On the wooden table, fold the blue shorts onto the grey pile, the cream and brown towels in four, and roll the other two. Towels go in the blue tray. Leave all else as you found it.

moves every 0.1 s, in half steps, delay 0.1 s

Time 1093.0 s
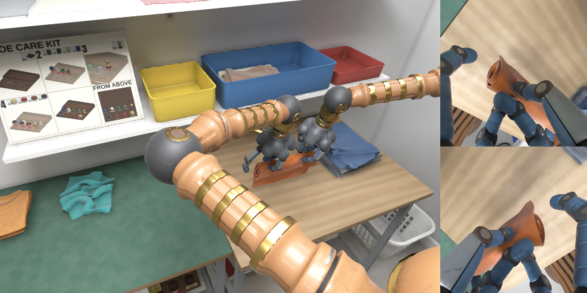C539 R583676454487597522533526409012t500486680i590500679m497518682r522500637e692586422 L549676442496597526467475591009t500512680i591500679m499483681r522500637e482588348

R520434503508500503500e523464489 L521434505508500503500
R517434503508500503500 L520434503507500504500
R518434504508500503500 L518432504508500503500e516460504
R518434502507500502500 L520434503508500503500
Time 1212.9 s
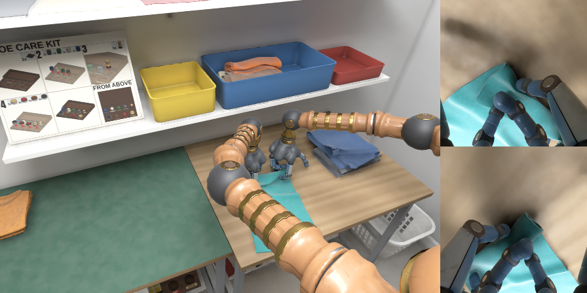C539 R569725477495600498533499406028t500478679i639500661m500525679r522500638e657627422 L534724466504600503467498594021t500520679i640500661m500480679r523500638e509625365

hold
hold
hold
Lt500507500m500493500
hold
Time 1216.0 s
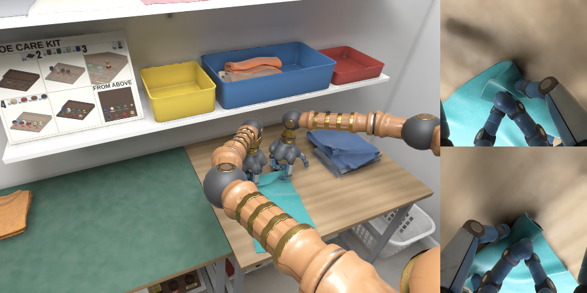C539 R569725477495600498533499406028t500478679i639500661m500525679r522500638e657627422 L535725464504600503467499594009t500513678i640500661m500485678r523500638e507626364

Lm500514492
hold
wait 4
Rt500508500m500493500
hold
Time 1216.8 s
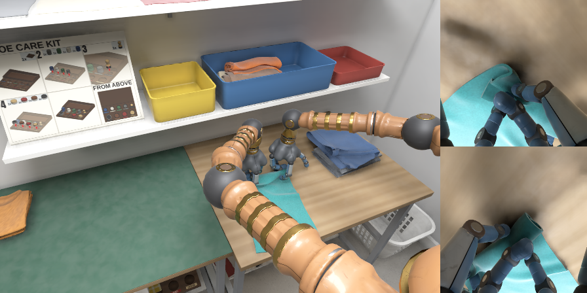C539 R569725477495600498533499406028t500478679i639500661m500525679r522500638e657627422 L535725464504600503467498594002t500508677i640500661m500487677r523500638e507626363

Rt500506500m500493500
Rm500493500
hold
Rm500496499
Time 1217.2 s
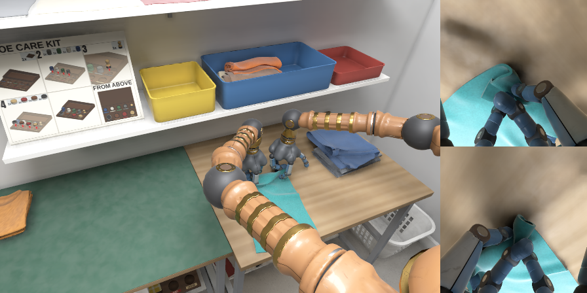C539 R569725477495600498533499406014t500485679i639500661m500519680r522500638e657627422 L535725464504600503467498594002t500508677i640500661m500487677r523500638e507626363

hold
hold
hold
Rt500520490m500485492
hold
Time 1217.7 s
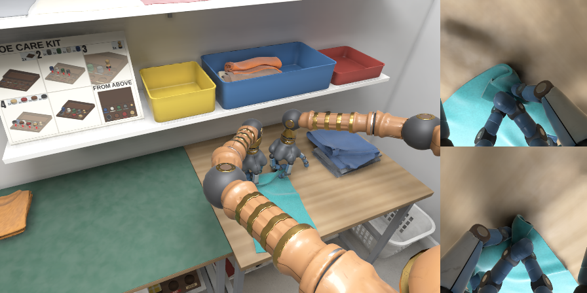C539 R569725477495600498533499406010t500485679i639500661m500515679r522500638e657627422 L535725464504600503467498594002t500508677i640500661m500487677r523500638e507626363

Rt500517491m500485492
Rm500485491
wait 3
Rm500485491
hold
hold
R501484496513500504500e520486509 L501484501510500504500
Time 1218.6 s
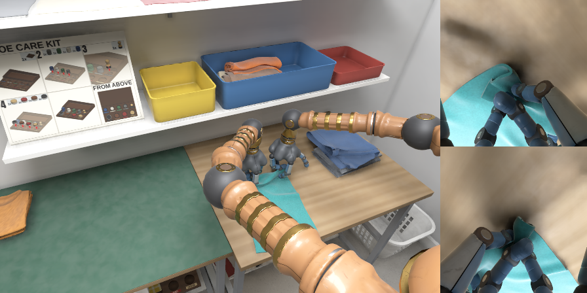C539 R569725477495600498533499406004t500491677i639500661m500515678r522500638e657627422 L535725464504600503467498594002t500508677i640500661m500487677r523500638e507626363

R503472494524500507500 L501470501518500507500
R506470492527500510500 L501468499524500507500e463478483
R504480493525500509500 L501476499525500509500
R501484496525500509500 L500480497525500509500
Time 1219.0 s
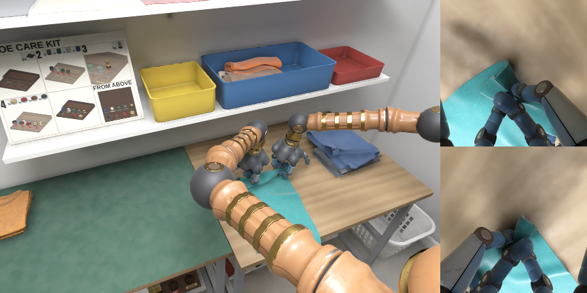C539 R569721477489598514533517407003t500491677i639500661m500514678r522500638e667622425 L535720465499598517467483593002t500508677i640500661m500487677r523500638e500622360

R501486496524500510500 L500482497527500507500
R501486496524500510500 L500484497527500507500
R503486494525500509500e524494502 L503482497525500509500
R501484496525500509500e518492502 L503482497525500509500
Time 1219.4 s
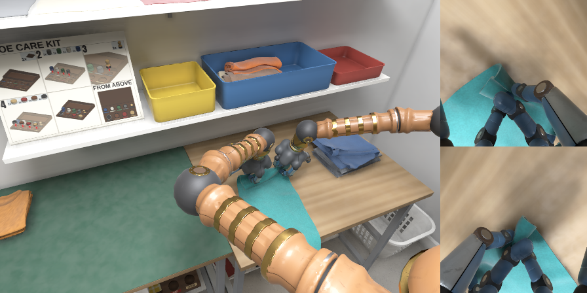C539 R569717477483593533531537412003t500491677i639500661m500514678r522500638e676619426 L534716466492593537469463588002t500509677i640500661m500487677r523500638e492619353

R501486496523500509500 L500484497524500507500
R500492494514500506500m500485491 L501490499
L501496499504500501500
hold
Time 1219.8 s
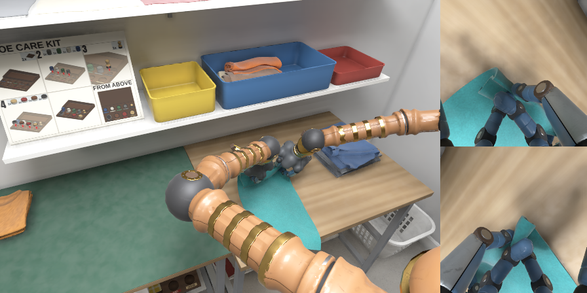C539 R569715477478587545529550418003t500491678i639500661m500514678r522500638e681618426 L535713466488587548471450582002t500509677i640500661m500487677r523500638e488619349

hold
hold
hold
R507498485514500503500 L506496480513500504500
R513498470527500507500 L512496466525500509500
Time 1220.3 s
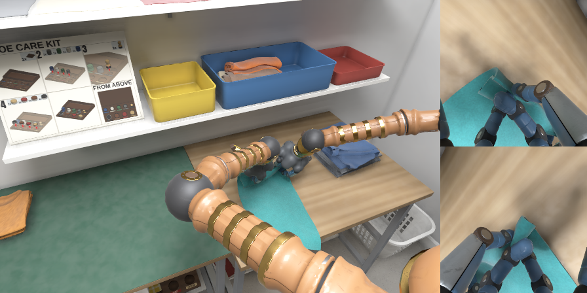C539 R569715477478587545529550418003t500491678i639500661m500514678r522500638e681618426 L534714466488587549471450582002t500509677i640500661m500487677r523500638e488619349

R513498462531500512500 L515494461531500512500
R512496463528500512500 L515494463530500510500
R506498477518500507500 L510498476518500504500
Rm500486492 L506500492507500502500e500506497
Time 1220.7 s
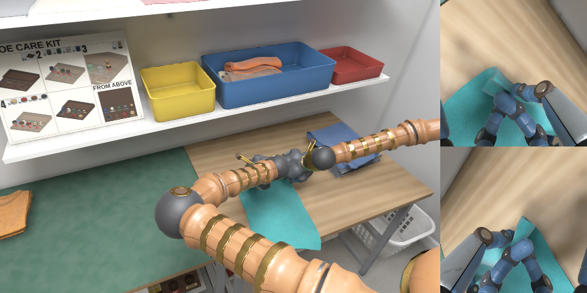C539 R572714471473574562524567430003t500491678i639500661m500513677r522500638e688624425 L537712459482574565476433570002t500509677i640500661m500488677r523500638e482625341

L500500500e504496507
Le503502503
hold
hold
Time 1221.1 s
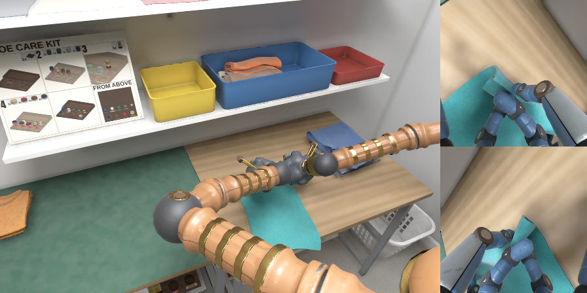C539 R572715470472572564524570432003t500491678i639500661m500513677r522500638e688625424 L537712459482572567476430568002t500509677i640500661m500488677r523500638e482626341

R503500497503500500500 L500502497510500504500
R501500499504500501500 L500506497521500507500
R500502497506500503500 L501508496525500509500
R501502496507500502500 L504508496528500509500t500486491
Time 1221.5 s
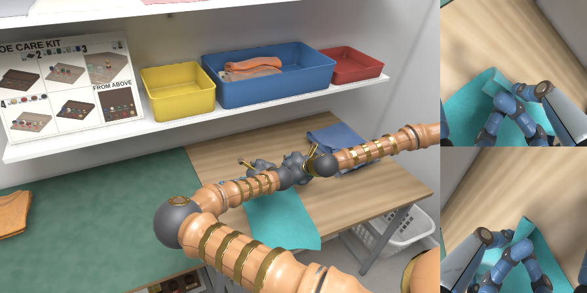C539 R572714470472571565523571433003t500491678i639500661m500513677r522500638e689626424 L537713459480566572478425562002t500509677i640500661m500488677r523500638e482630339

R503500497507500502500 L503508497528500509500
R501500499506500503500 L500508497525500509500
R501508499 L503512497517500506500
R501514499 L503518497
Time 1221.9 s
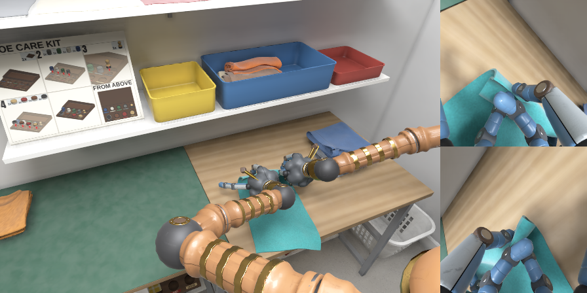C539 R572715470470567568522574437003t500491678i639500661m500513677r522500638e689628424 L537714459476549584484413547002t500509678i640500661m500488676r523500638e483641334

L501512499
hold
R500498497
hold
L501498496
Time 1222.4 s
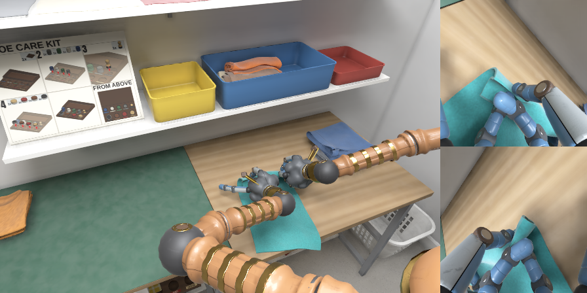C539 R572717470470567568522574437003t500491678i639500661m500513677r522500638e689629423 L537717459476547585484412544002t500509678i640500661m500488676r523500638e484644333

R503506494 L506502486
R504514490 L509508475
R506516486499500499500 L510510470497500500500
R506514483494500497500 L510508470493500498500
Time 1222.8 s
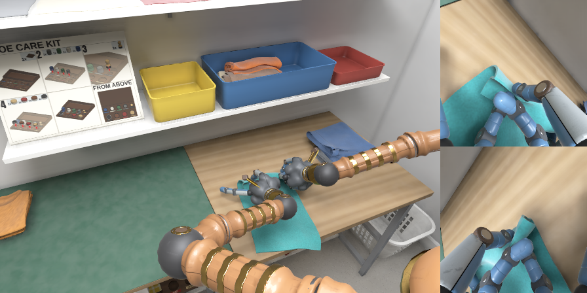C539 R572719469470567568522574437003t500491678i639500661m500513677r522500638e689631423 L538718455476547585484412544002t500509678i640500661m500488676r523500638e483645332

L507504482
hold
hold
L501498499
hold
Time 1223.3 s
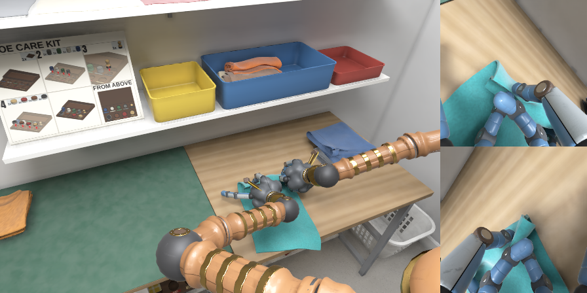C539 R573721467471569566523572435003t500491678i639500661m500513677r522500638e689631423 L539719452476550583484413547002t500509678i640500661m500488676r523500638e482645331

R504500493 L503498489
R506500489 L509500477
R506500486 L512500472
R504500484 L510500473
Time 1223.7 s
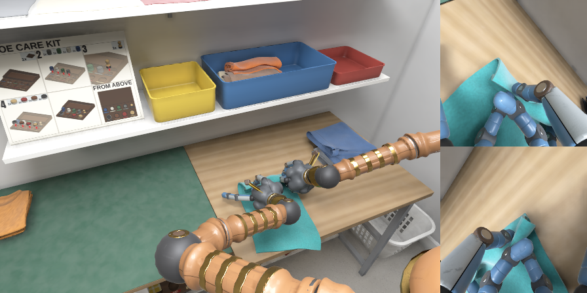C539 R573721466471569566523572435003t500491678i639500661m500513677r522500638e689631423 L540719449476550583484413547002t500509678i640500661m500488676r523500638e482646330

R504500490 L504500482
R501500496
L501500499
hold
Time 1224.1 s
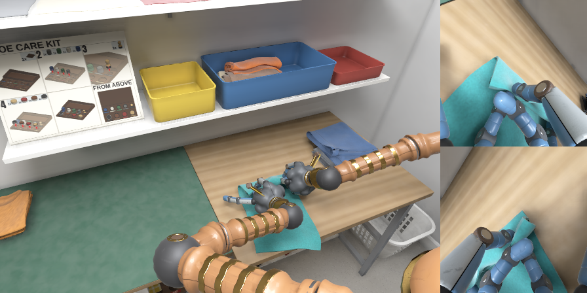C539 R574722464471569566523572435003t500491678i639500661m500513677r522500638e690632422 L541720446476550583484413547002t500509678i640500661m500488676r523500638e481647328

hold
L500498497499500499500
R501500499497500500500 L500500500490500496500
R501502499496500499500 L499504501483500494500
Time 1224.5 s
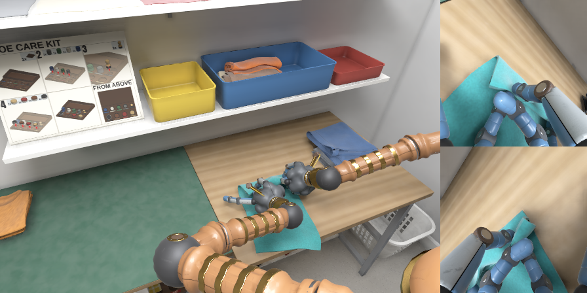C539 R574722464471569566523572435003t500491678i639500661m500513677r522500638e690632422 L541720446477551583483414548002t500509678i640500661m500488676r523500638e481647328

R501502499496500499500 L500506500480500494500
R501502499496500499500 L501504501479500493500
R501500499496500499500 L500502503479500493500
R501500499496500499500 L500502503480500494500
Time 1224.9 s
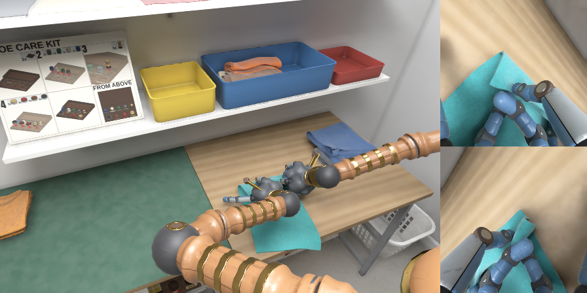C539 R574723464472572564524569432003t500491678i639500661m500514677r522500638e689631423 L541722447479564574478423561002t500509677i640500661m500488676r523500638e481641332

R500500500496500499500 L499502504483500494500
R500498500496500499500 L497502506483500494500
R499498504496500499500 L497500511487502496500
R497498508496500499500 L496498518493502498500
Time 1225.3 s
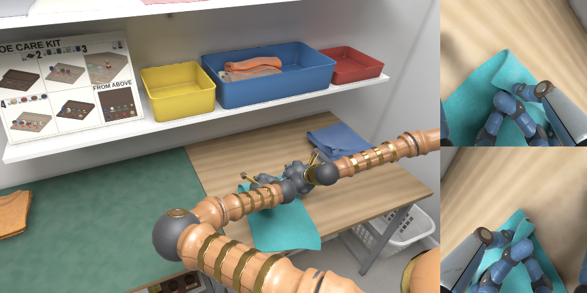C539 R574723465473574561525567430003t500491678i639500661m500514677r522500638e689630423 L541723448483574565475433570002t500509677i640500661m500488677r523500638e481635336

R497498508496500499500 L493496521496500499500
R498496507496500499500 L494496520496500499500
R499496504 L498498510
R501498501
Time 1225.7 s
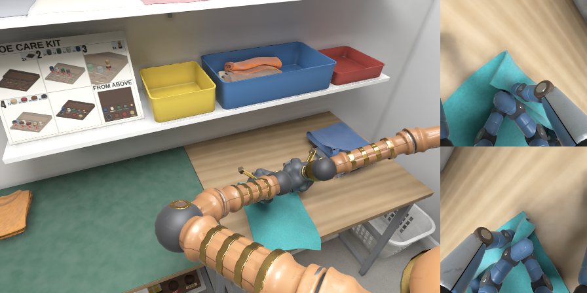C539 R573723467474576559525564428003t500491677i639500661m500514677r522500638e688628423 L539723453484576562475436572002t500509677i640500661m500487677r523500638e482631339

L500498497
hold
hold
R507498490501500501500 L500500492503500500500
R512498483504500501500e507502499 L500500483504500501500
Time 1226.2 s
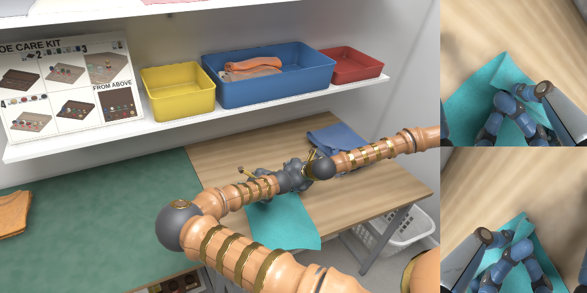C539 R573723467474577559526564428003t500491677i639500661m500514677r522500638e688628424 L539723452484576562475436572002t500509677i640500661m500487677r523500638e482631339

R514498480506500503500 L500500480504500501500
R513498482 L502498482504500501500
R507500487503500500500 L500498489
hold
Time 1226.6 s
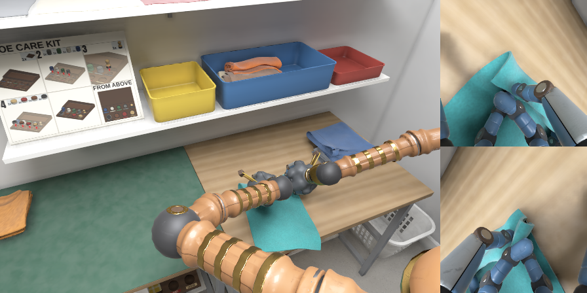C539 R575723463473574561525567430003t500491678i639500661m500514677r522500638e691629423 L539723449483574565476433570002t500509677i640500661m500487677r523500638e481633336

R501500499500500500500
hold
hold
R497498511 L496498510
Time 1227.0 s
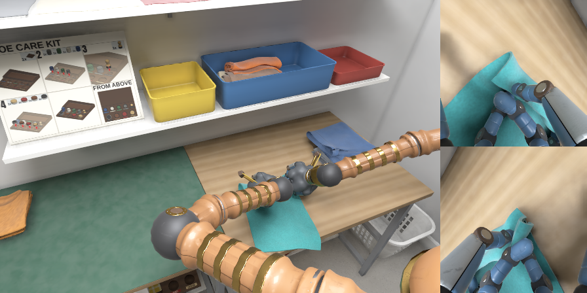C539 R576723463473574561525567430003t500491678i639500661m500514677r522500638e691629423 L539723449483574565476433570002t500509677i640500661m500487677r523500638e481633336

R494498525 L490498524
R491498531 L490498530
R490498527 L491498528
R496498516 L496498516
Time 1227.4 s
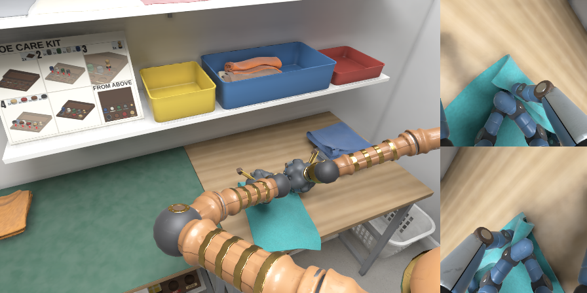C539 R574723468473574561525567430003t500491678i639500661m500514677r522500638e689629423 L537723453483574565476433570002t500509677i640500661m500487677r523500638e482632338

R500496503 L499498501
hold
hold
hold
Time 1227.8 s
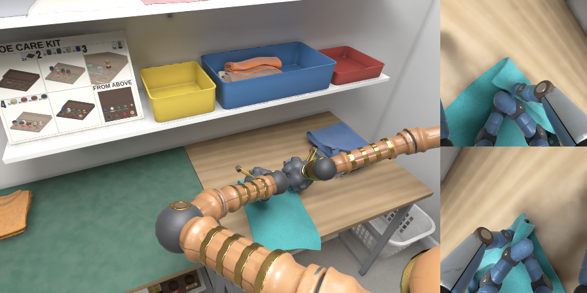C539 R573723470473574561525567430003t500491678i639500661m500514677r522500638e688628423 L537723455483574565476433570002t500509677i640500661m500487677r523500638e482632339

R501498499490500496500 L501500499489498497500
R501498499479500493500 L500498497479498493500
R501496499475500491500 L500494497475500491500
R503496497473500490500 L499492499475500491500
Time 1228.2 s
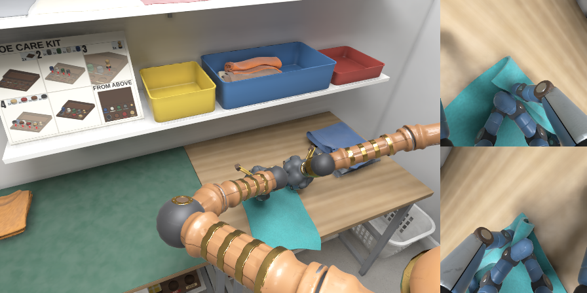C539 R573723470475579555526561425003t500491677i639500661m500514677r522500638e687625424 L537724455485580559473440575002t500509677i640500661m500487677r523500638e483629341

R501494496475500491500 L501492499475500491500
R501494499476500493500 L501494499475500491500
R501496499484500496500 L501496499484502496500
hold
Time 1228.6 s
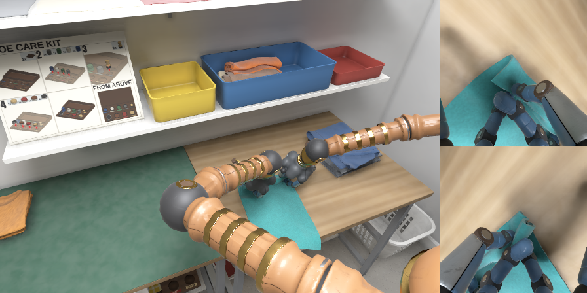C539 R574723469481590539530543415003t500492677i639500661m500514678r522500638e683620426 L537723454491590542470457585002t500508677i640500661m500487677r523500638e485622346

R500496497499500499500
hold
R501498499
Lt500501502m500498501
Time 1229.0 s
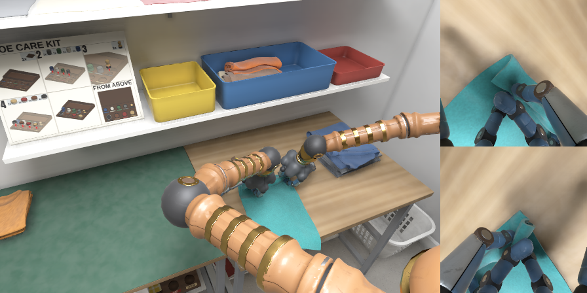C539 R574723469482591537530541414003t500492677i639500661m500514678r522500638e682619426 L537723454491591541470459586002t500508677i640500661m500487677r523500638e486621347

Lm500493501
hold
Lm500493501
Lm500493500
Lm500493500
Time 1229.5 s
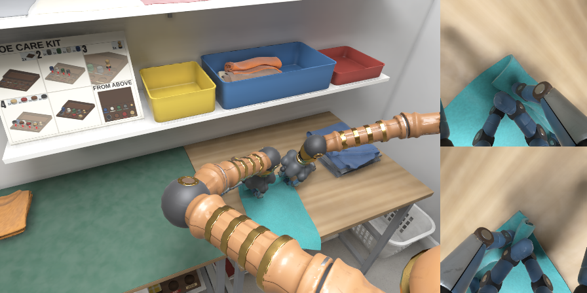C539 R574723469482591537530541414003t500492677i639500661m500514678r522500638e682620426 L537723454491591541470459586010t500509679i640500661m500480678r523500638e486621347

Lm500492501
hold
hold
Lm500498500
